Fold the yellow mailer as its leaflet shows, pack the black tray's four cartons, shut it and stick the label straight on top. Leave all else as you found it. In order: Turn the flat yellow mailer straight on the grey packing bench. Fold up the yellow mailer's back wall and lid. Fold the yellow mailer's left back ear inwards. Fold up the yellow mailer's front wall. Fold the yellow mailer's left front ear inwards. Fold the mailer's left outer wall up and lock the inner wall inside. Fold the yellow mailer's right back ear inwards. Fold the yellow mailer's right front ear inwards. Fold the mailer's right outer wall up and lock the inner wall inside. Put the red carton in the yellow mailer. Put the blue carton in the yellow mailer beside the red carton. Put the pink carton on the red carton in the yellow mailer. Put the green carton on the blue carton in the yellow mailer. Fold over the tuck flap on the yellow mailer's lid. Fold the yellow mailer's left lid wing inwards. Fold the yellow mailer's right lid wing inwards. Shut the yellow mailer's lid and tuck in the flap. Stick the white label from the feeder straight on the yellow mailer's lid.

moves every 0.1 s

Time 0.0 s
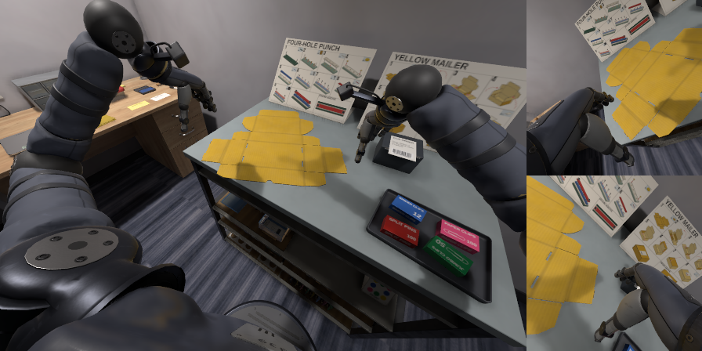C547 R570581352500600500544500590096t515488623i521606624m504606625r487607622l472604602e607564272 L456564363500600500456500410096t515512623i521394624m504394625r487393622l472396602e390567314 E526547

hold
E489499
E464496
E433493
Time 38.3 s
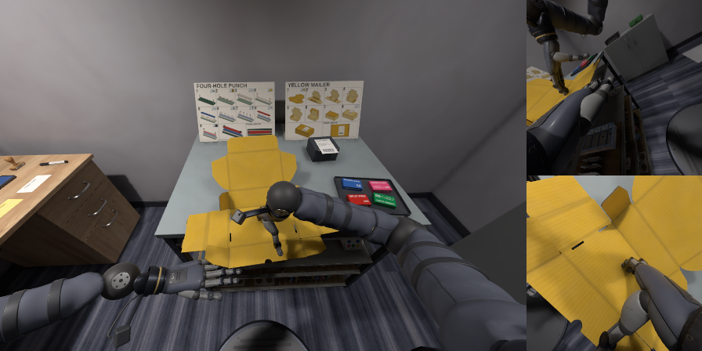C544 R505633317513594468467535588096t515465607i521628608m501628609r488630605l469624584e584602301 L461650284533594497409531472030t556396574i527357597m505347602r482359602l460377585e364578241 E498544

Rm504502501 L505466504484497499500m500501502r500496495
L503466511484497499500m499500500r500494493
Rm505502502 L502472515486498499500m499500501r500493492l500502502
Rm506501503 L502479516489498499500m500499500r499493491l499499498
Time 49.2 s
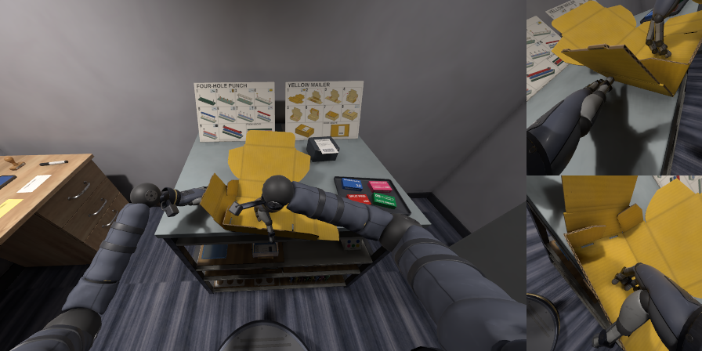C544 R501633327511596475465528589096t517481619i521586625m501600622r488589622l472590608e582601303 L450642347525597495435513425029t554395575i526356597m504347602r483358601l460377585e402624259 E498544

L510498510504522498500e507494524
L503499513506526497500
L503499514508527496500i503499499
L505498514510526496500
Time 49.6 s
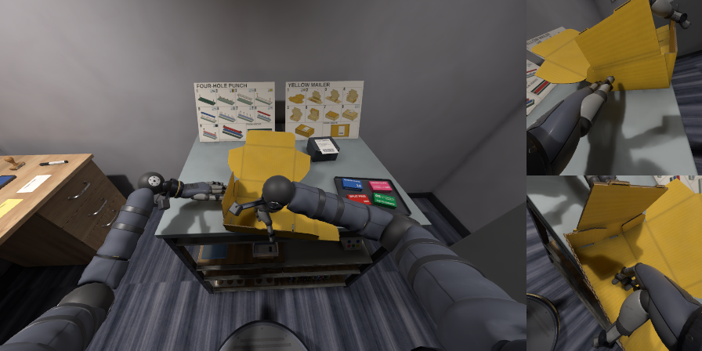C544 R501634327511596475465528589096t517481619i521586625m501600622r488589622l472590608e582601303 L451642352528596495414523455028t556396574i521358599m504347602r483358601l460377585e405620270 E498544

L507498515513526496500i505499498
L509498514514524495500i506497496
L510499511512520496500i508496495m501499499
L508499507509514497500i509495494
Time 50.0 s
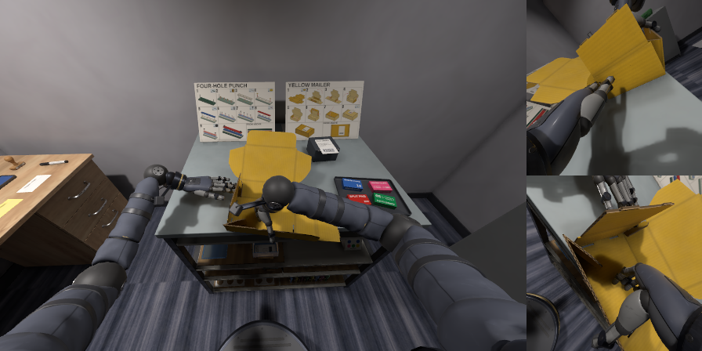C544 R502634327512596475465528590096t518480619i521586625m500599622r488589622l472590608e582601303 L453641357533594502407533483026t556396574i520362602m503348603r483358601l460377585e409616279 E498544

L507500503505508499500i510494493
Li510492491m503498498
Li511492491m504498497
Li511492492
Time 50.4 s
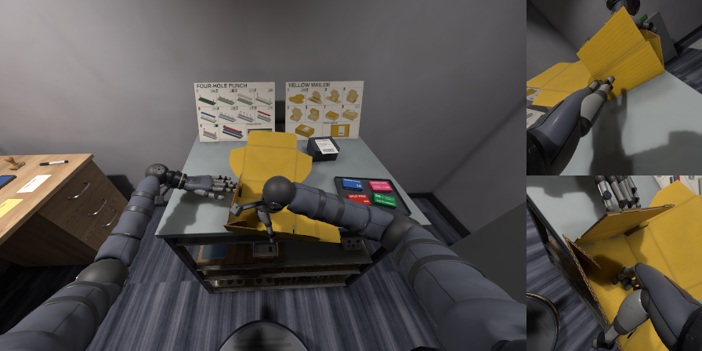C544 R502634327512596475465528590096t517480619i521586625m500598622r488589622l472590608e582601303 L453641358535594503407535489027t556396574i525359599m502348603r483358601l460377585e410615281 E498544

Li511493492m505498497
L505501499i510494492
Lm505499498
L505501500
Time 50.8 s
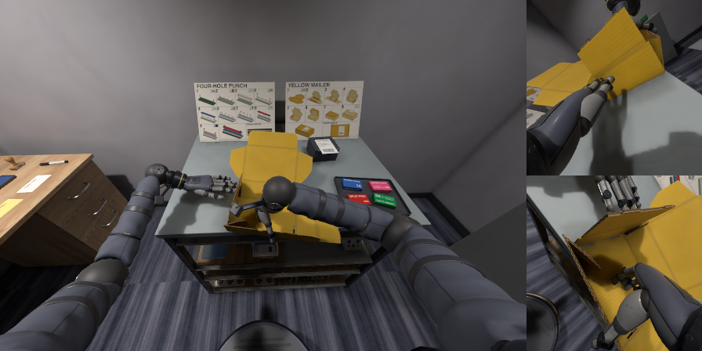C544 R502634327512596475465528590096t518480618i521585625m500598623r488589622l472590608e582601303 L453641358536593503407536489029t556396574i530356595m503347602r483357601l460377585e410615281 E498544

L502503504499499503500m505499499
L498504509498494505500i505497496
R500514497492501499500 L496505511496488506500i503498497
R498514498491504499500 L495506510493483506500i499499499m500499500
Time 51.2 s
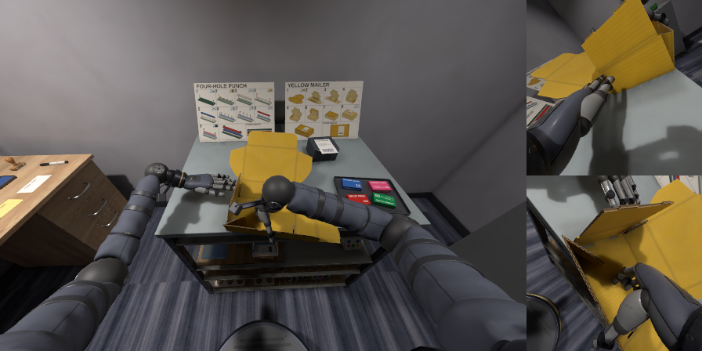C544 R501634327511596474467529590096t516480619i521586625m500597622r488589622l472590608e581601303 L451641362531595503408531476031t556396574i537353591m508346601r483357601l460377585e409615282 E498544

R498514499491506499500 L495506505491481506500i497500501
R497514499492506498500 L496505500491481506500i496500501m499500500
R497514498492506498500 L498504497491481505500i496501502m497501501
R497514498492506499500 L499504496491481504500i494501502m497501501
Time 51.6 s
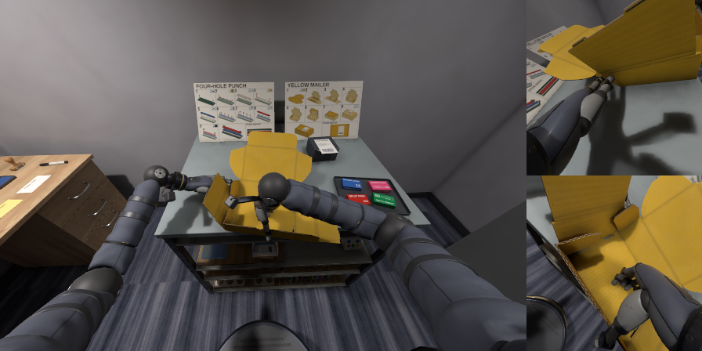C544 R500634328509595470476531592093t515481619i521584625m502594623r488589622l472590608e578602304 L450643361525597498415521451032t556396574i533353592m507346601r483357601l460377585e407617277 E498544

R497514498492507499500t500503501i500498500m502496503r500499500l500499501 L502504499492484503500t500500501i494502502
R497515498492507499500t500507503r500494500l500495501 L505504502494488501500i496502503
L505503503497493500500i498502503
R499514496493501499500
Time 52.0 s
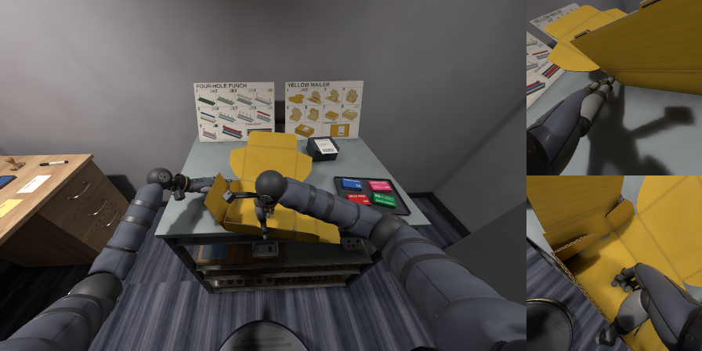C544 R499634329506594467484534593086t514484621i520581625m502590623r488584622l473586610e576602304 L452644360524597494426514435031t556396575i527355595m505346602r483357601l460377585e407619274 E498544

Li500501501
Li500499499
hold
Lt500500499
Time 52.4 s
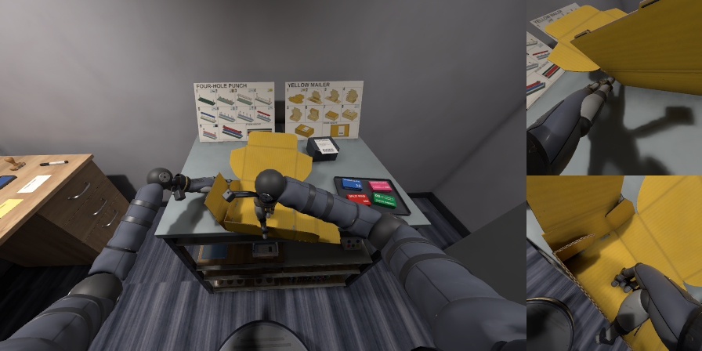C544 R499634329506594466485535592084t514486621i520580625m502590623r488583622l472585609e575602304 L452644360524597494426514435031t555396575i527355596m505346602r483357601l460377585e407619274 E498544

L504501502500503501500
L509501503501508501500
L510501507503514501500t500499500
L508502511504519501500t503500500
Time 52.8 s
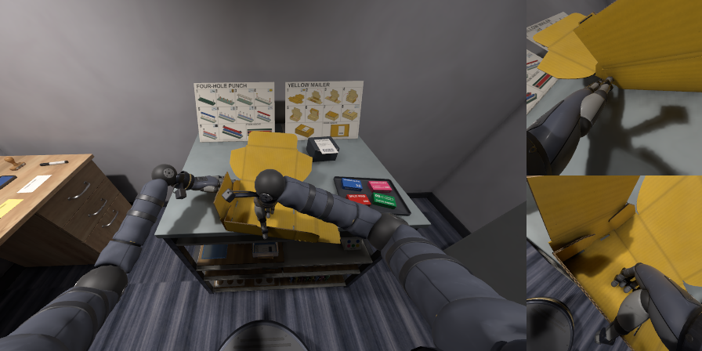C544 R499634329506594466485535593084t514486621i520580625m502590623r488583622l472585609e576602304 L455644362521598494417515447030t554395574i525355596m505346602r483357600l460377585e409618278 E498544

L507501513505521500500t502500500r499500500
L507500512505522499500t502501500i502500500
R500514494 L507499511505522497500t500501500r500500499
L507499510505522495500t502501500i504500500
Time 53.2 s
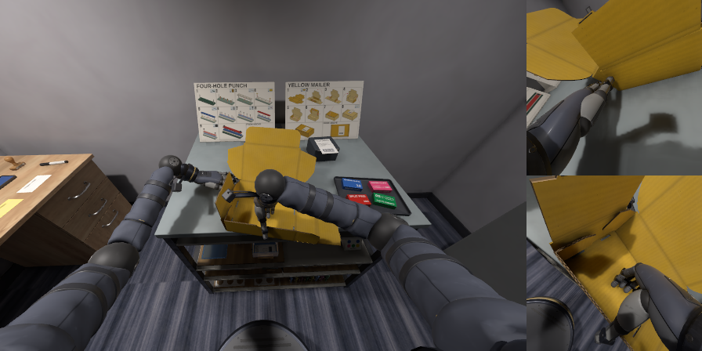C544 R499634329506594465485535592082t514486621i520579625m503587623r488583622l472585609e576602304 L457644367523597494405521476030t554396574i524357598m505346602r483359603l460377585e414611289 E498544

L509498508506521493500i505500499r500499499
L509497508507520493500t501500500r499496494
L509496507507517493500t501500500i504498496
L508495505506514493500i503498497
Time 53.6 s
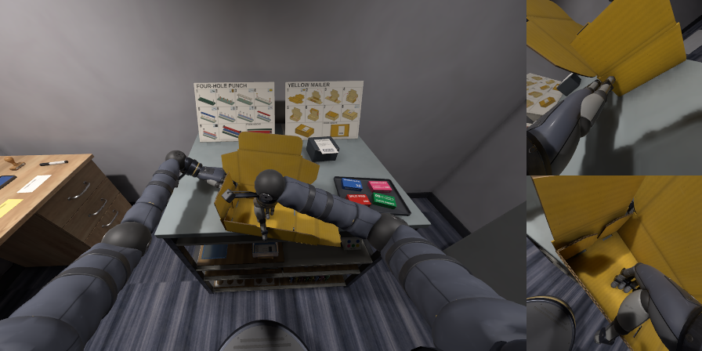C544 R499634328506593464484536592079t515486621i520578625m504583623r488583622l472585609e575603304 L461642370532595496405532504030t557397575i527357597m505346602r482358601l460377585e420603298 E498544

L505497503504509495500t500500499i503499498r500497496
Li502501500
hold
hold
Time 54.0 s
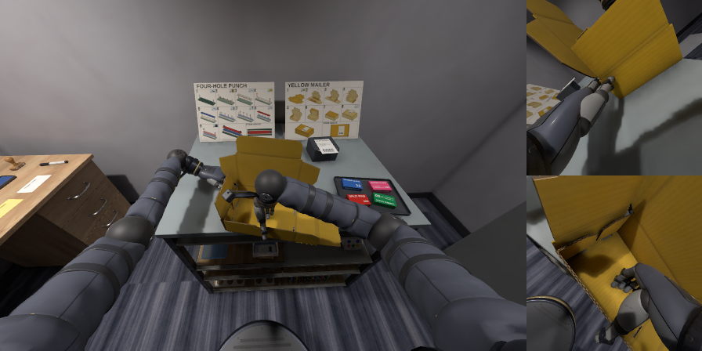C544 R499634328506593464484536592079t515486621i520578625m504584623r488583622l472585609e575603304 L462641370534594497407534510029t557397574i528359598m505346602r483358601l460377585e422601301 E498544

L503494503500505498500t502500500i501498498
L507487504499508497500
L509483501496506498500t501500500
L508485497492502502500t496498500i500498499
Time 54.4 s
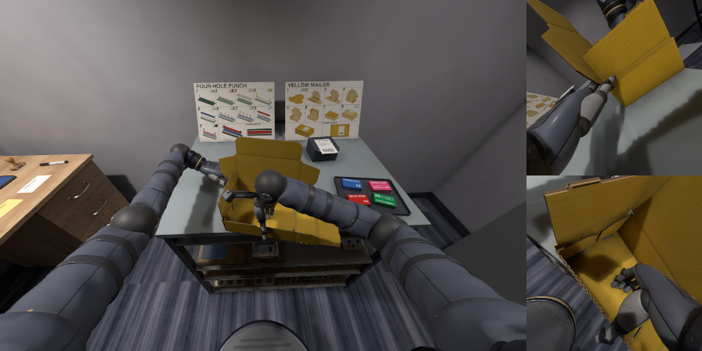C544 R499634328506593464484536592079t515486621i520578625m504583623r488583622l472585609e575603304 L465636370536593490409537516031t559397574i528357596m505346602r483358601l460377585e425595305 E498544

L507492494490498507500
L506499494490496512500t496498500i500499500
L504505493491495514500t498499499i500499500
L503506494492493515500
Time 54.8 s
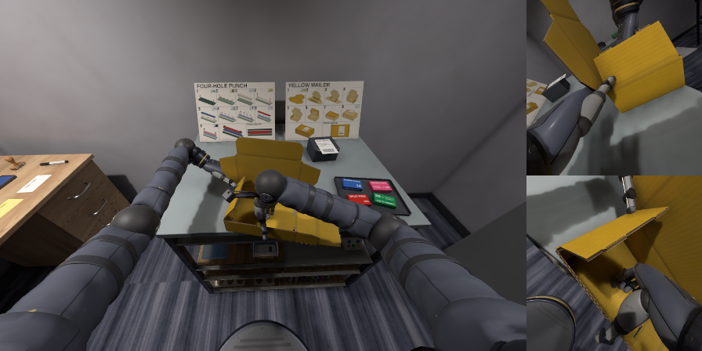C544 R499634328506593464485536592079t514486621i520577625m503583623r488583622l472585609e576603304 L466634366522595479403524506031t558397574i527355595m505346602r483358601l460377585e426595305 E498544

L501510495494493515500t496498500i500499499
L501514496497494514500t494498501i500499499
L501516497499496512500t495499502
L500517499500498509500t494499503
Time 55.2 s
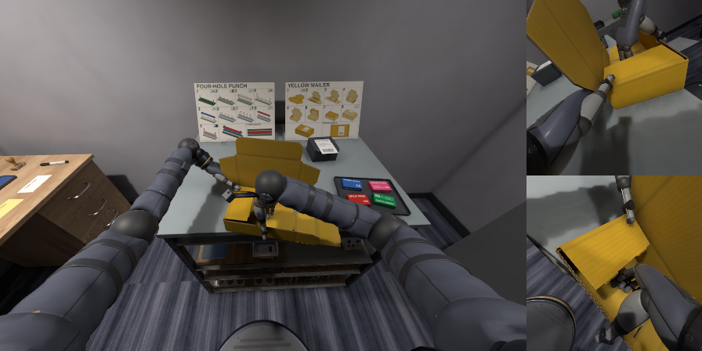C544 R499634328506593464485536592079t515486621i520578625m504584623r488583622l472585609e576603304 L465637364509596475400509498030t558395572i527354595m505346602r483358601l460377585e425598304 E498544

L499514501
hold
Lt492500504
hold
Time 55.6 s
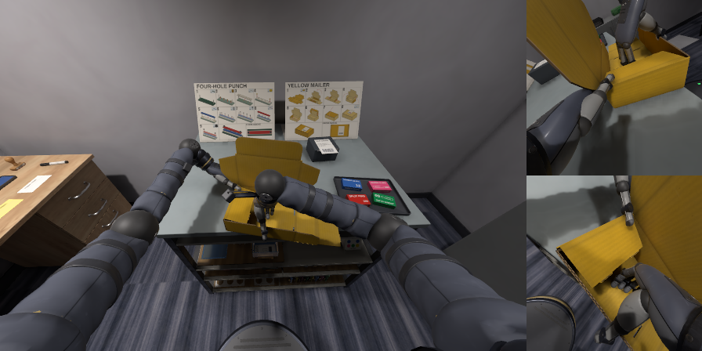C544 R499634328506593464484536592079t515486621i520578625m504584623r488583622l472585609e575603304 L465638365508596475400508498030t558395571i527354595m505346602r483358601l460377585e425598304 E498544

L499510501t493500505
L499513501
L499517501t493501506
Lt492501506
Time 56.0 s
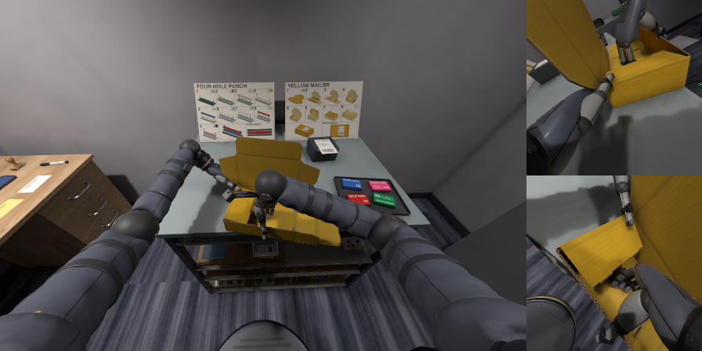C544 R499634329506593464485536592079t515487621i520578625m504584623r488583622l472585609e575603305 L465639365509596475400509498029t559395569i527354595m505346602r483358601l460377585e425598304 E498544

Lt491501508
Lt490501508
L498515501t490502509
R501511498r500501500 Lt488501509
R501503498t500503501i501507501m500508502r500504500l500504499 Lt488502510
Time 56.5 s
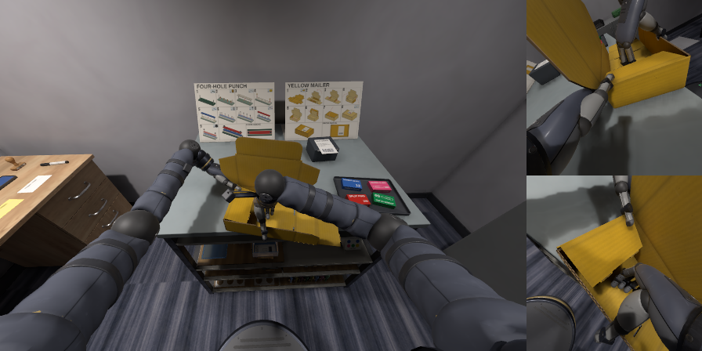C544 R499634328506593464485536592080t515487622i520579625m504585624r488583622l472585609e575603305 L465639365510596475400510498030t558395570i527354595m505346602r483358601l460377585e425598304 E498544

R501492499498499499500t500506502i501515501m500511502r500511500l500510498e503487508 Lt489502510
R502474502503498500500t500507502i500515500m500512501r500515500l500512496e509473514 Lt487502510
R504459506508498502500t500505502i500513499m500509500r500512500l500508497e513462517 Lt486502511
R505465507511497503500l500505498e514469511
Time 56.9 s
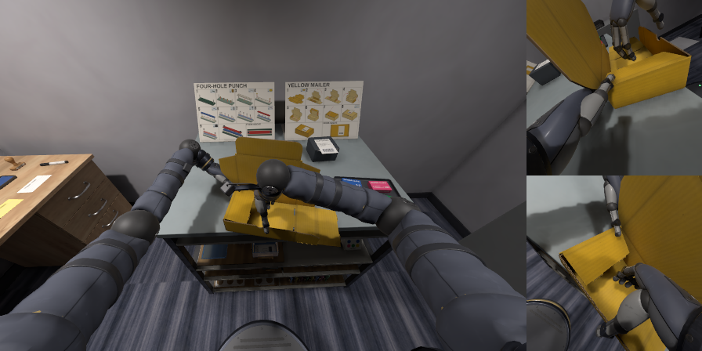C544 R500621329505596472482529594089t515494624i521597625m504598625r488598622l472597606e578593309 L465638365510596475401510498030t558396571i527354595m505346602r483358601l460377585e425598304 E498544

R504479507511497502500i500504500l500503499e512486503 Lt485502511
R502491505506498501500e506496500 Lt484502512
R501498504
Lt483502510
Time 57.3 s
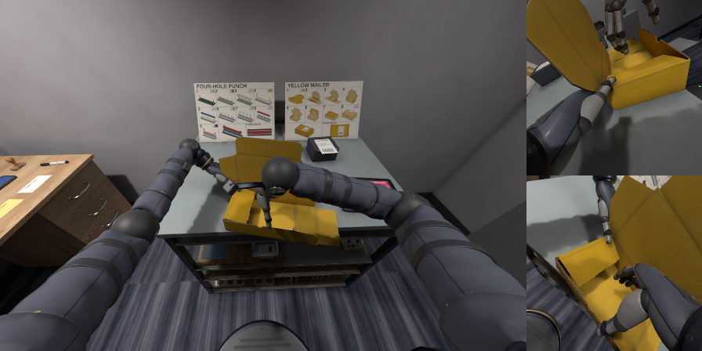C544 R501617330505598480479520596090t515494624i521599625m504599625r488599622l472600605e581588311 L465637365510596475401510498032t557397575i527354595m505346602r483358601l460377585e425598304 E498544

L496520501t484500508
Lt485502509i500501501
Lt485502509
R499502504 Lt486502509
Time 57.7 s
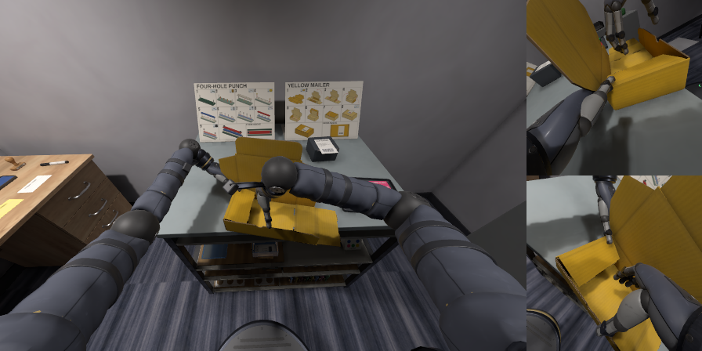C544 R501617330505598480479521596090t515494624i521599625m504599625r488599622l472600605e581588311 L465638365510596475401510499030t556396574i527355596m505346602r483358601l460377585e425598304 E498544

R499503506 Lt485503509i500501501
R499504506 Lt485502509
R499503505
hold
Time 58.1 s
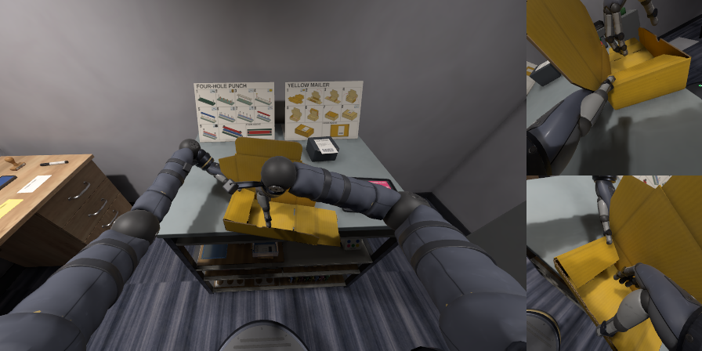C544 R501618331505598480479521596090t515494624i521599625m504599625r488599622l472600605e581589310 L465638365510596475401510498030t557396574i527356597m505346602r483358601l460377585e425598304 E498544

Lt484502510
Lt483502510
R498499503501498500500t500507500i500494500m500493500r500495500l500495502
R495492503503492501500t500512500i500488500m500488500r500489500l500490504
R489486503505484502500t500511500i500489500m500488500r500489500 Lt482501510
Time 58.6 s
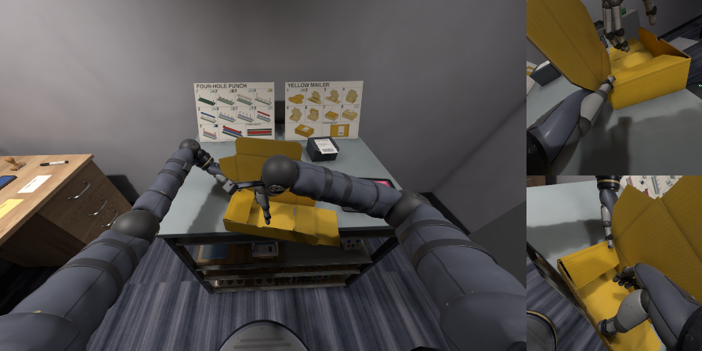C544 R500615331505598483471517594072t515503625i521590626m504591625r488592622l472593608e581588311 L465638365510596475401510498030t557396574i527356597m505346602r483358601l460377585e425598304 E498544

R483485505506477503500t500510500i500489500m500489500r500489500l500491502
R477487506506471503500t501508500i500497500m500498500r500494500
R473492507506469504500t501500500m500499500r500499500l500497500
R471497506505469504500t500501500i500499500m500499500r500498500l500498500 L496520502500499506500
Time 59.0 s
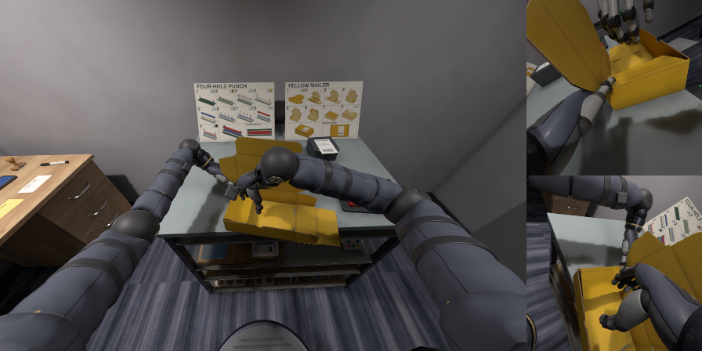C544 R491610333505600494438508578060t515510625i521585626m504586625r488584622l472586609e580585313 L466637365511596475401511499031t556397576i527356597m505346602r483358601l460377585e425598304 E498544

R469503505504470504500t501517498i500489499m500493499 Lt482501508
R469507505502469504500t500501500i500500499m500499500 Lt482501508
R472510506501469504500t501516498i500492499m500494499
R479512507501471503500t499493500i500503500m500501500 Lt483502508
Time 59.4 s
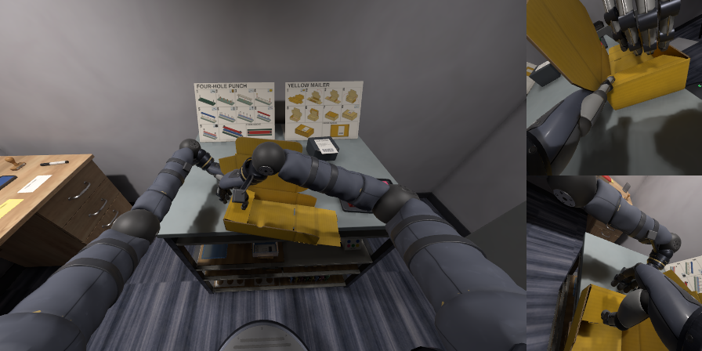C544 R477612334501600500407501537044t516520624i521579625m504580625r488583622l472584609e576586313 L466638365510596474401510499030t556396574i527356597m505346602r483358601l460377585e425598304 E498544

R488513508500475501500 L496519501
R494510508500482501500
R498506506500491501500 Lt482502509
Lt485502509
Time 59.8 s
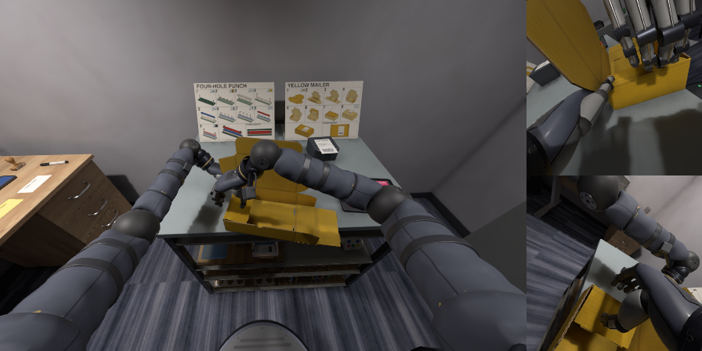C544 R475615335500600501401500516054t515512624i521581625m504582625r488583622l472584609e573587314 L466638365510596474401510499030t556396574i527356597m505346602r483358601l460377585e425598304 E498544

hold
hold
hold
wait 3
R500507501
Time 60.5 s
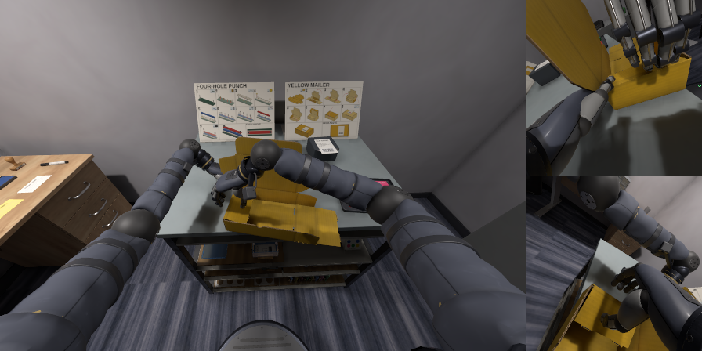C544 R475615335500600501401499517054t515512624i521581625m504582625r488583622l472584609e573587314 L466638365510596474401510498030t557397574i527356597m505346602r483358601l460377585e425598304 E498544

R501515500
R500524501
R499528503e502508496 Lt484501510
R499525503499499499500e501507496
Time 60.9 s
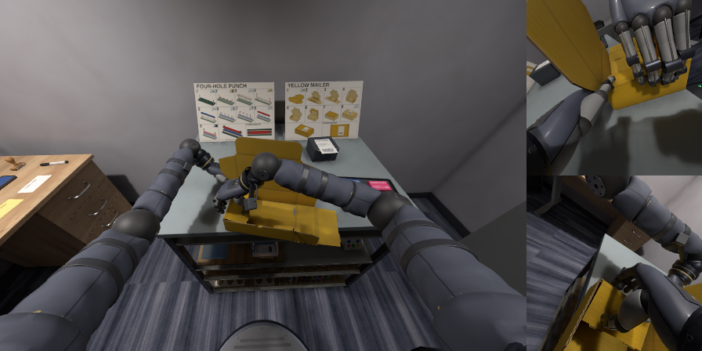C544 R475625335500600500401500516054t515512624i521581625m504582625r488583622l472584609e574591312 L466638365510596474401510498031t557397575i527356597m505346602r483357601l460377585e425598304 E498544

R500518503e500507497 Lt482500509
R499511503500500500500e501505498 Lt484500508
R500507503 Lt480499506r500501500
Rt501499501 Lt486500506
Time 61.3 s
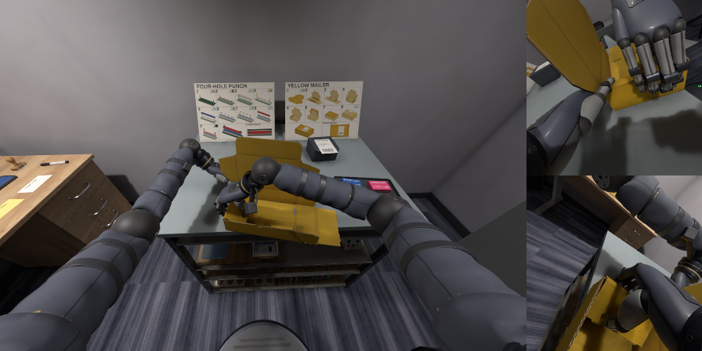C544 R475628335500600501401500516054t515513624i521581625m504582625r488583622l472584609e574592311 L465637365510596475401510499030t554396575i526356596m505346602r483359603l460377585e425598305 E498544

Lt482500507
Lt484502509r500495494
Rt501499500 Lt485503510
R499503504t500499500i500496501m500496501r500496500l500495500
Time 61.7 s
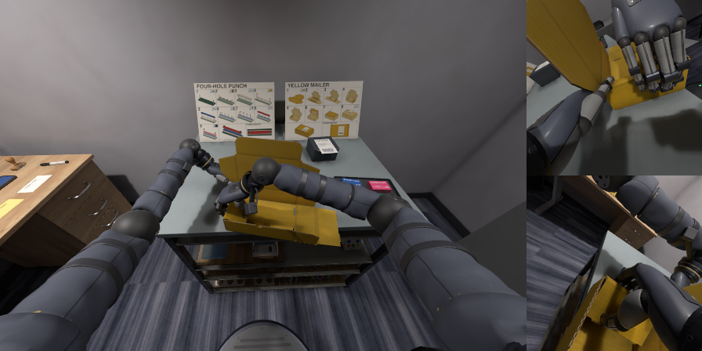C544 R475628335500600501401500516054t515512625i521581625m504582625r488583622l472584609e574592311 L466638365510596475401510499030t555396574i527356596m505346602r483359602l460377585e425598304 E498544

R500505509i500495501r500495500l500494500
R500506512499500501500i500495500m500495500r500495500 Lt485502509
R499506511500500502500i500494500m500494500r500495500l500494500 Lr499497496
R497504507t499500500i500494500m500494500r500494500l500494500
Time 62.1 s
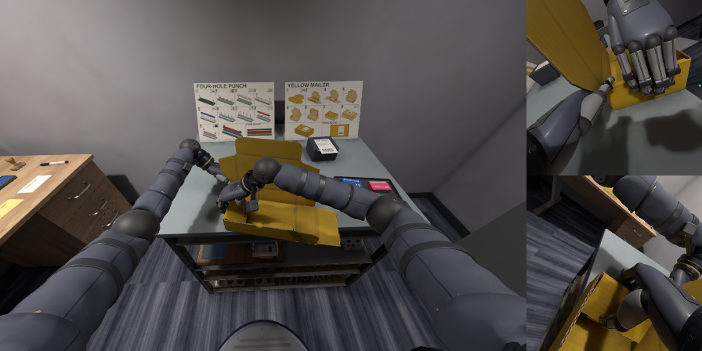C544 R475629338499600501401499516050t517510625i521574626m504575625r488576622l472576609e574593311 L465638365510596475400510498030t555396575i527356596m505346602r483358602l460377585e425598304 E498544

R497503504500500501500i500495500m500495500r500494499l500494500
R497503504i500499500m500494500r500494499l500495500
R497503504m500494500r500494500l500495500
R497503504500500501500m500498500l500495500 Lt485501508
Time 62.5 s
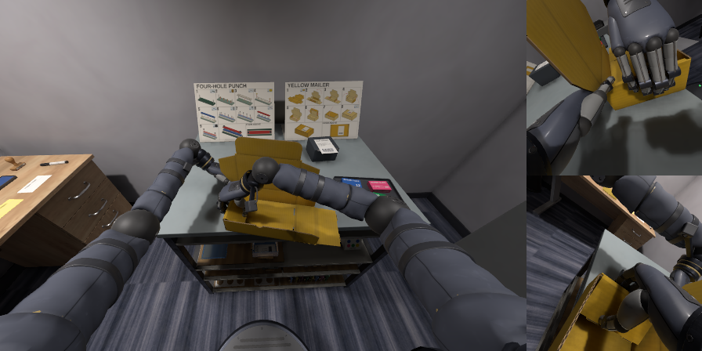C544 R474629338498600501401498516048t517507625i521572626m504569626r488569622l472569609e573593311 L466638365510596474400510498030t555396575i527356596m505346602r482358602l460377585e425598304 E498544

R497504504t499510499i500495499m500500499r500496500l500497500
R497504504t499511499r500499500
Ri500494499m500499499r500498499l501499500
R496503503t499509500i500496500m500497500l501497500
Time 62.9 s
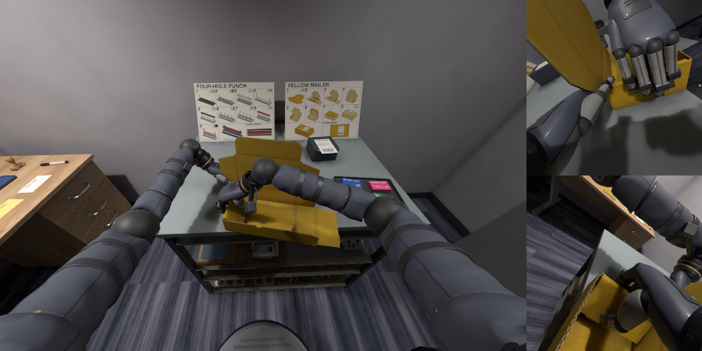C544 R474630338497600501401497516041t516512624i521568625m504569625r488567621l472567609e573593311 L465638365510596474400510498030t556396574i527356596m505346602r482358602l460377585e425598304 E498544

R496503503500500501500t499509500i500496500 Lt484501508
R496503503i500496500m500497500l500497500
R497503503t500509499i500495499m500497500l500497500
R496503503499500501500t500509499i500495499m500496500l500497500
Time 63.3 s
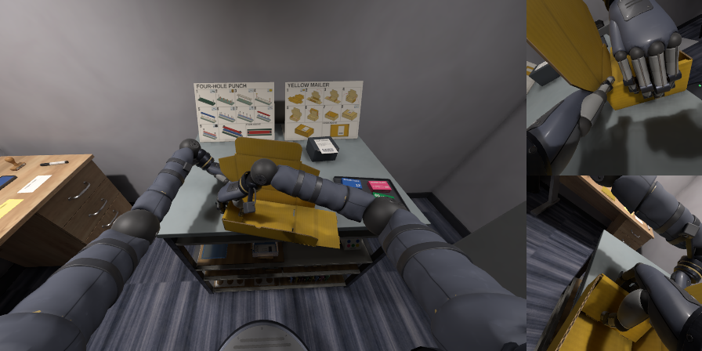C544 R473630338497600501401496516035t516515624i521565625m504566625r488566621l473564609e572594311 L465638365510596474400510498030t555396575i527356596m505346602r482358602l460377585e425598304 E498544

R496503503t500509499l500497500
R496503503t500509499i500496500m500497500l500497500 L496518501t485501507
R496503503500499501500t500509499i500496500 L496514501502500502500
Rt500509499m500498500l500498500 L497509501503500499500
